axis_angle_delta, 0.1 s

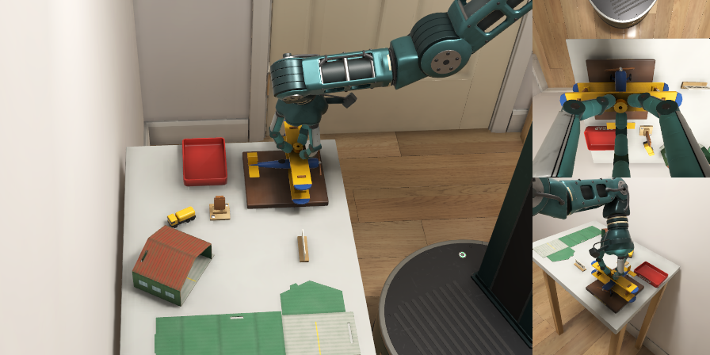R 469 -214 103, 0 0 -100, 80 60 0, 22, tips 0 -19 152, 17 10 152, -16 9 152. Base. Camera 1143 824 1362, -34 -58 -74, -88 47 4

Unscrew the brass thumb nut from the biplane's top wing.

position: -0.1 -0.1 0.1; rotation: 0.00 0.01 -1.00 20.6; gripper: 2.0; thumb: 0.0 0.2 -0.1; index: -0.1 0.0 0.0; middle: 0.0 0.0 0.0
base: 0.0 0.0 0.0
